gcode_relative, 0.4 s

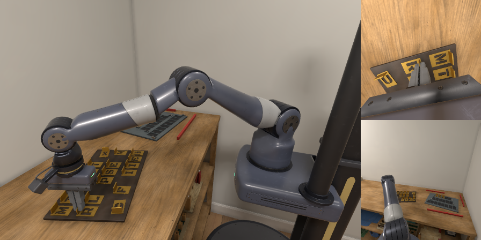R 582 412 30, 0 1 -100, 96 29 0, 2. Base. Camera 183 719 468, 29 -88 -39, -95 -32 1

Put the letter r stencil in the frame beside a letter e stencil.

G91 G1 X2.7 Y-15.5 Z39.4 A-0.2 B-0.4 C-0.5 S0.0
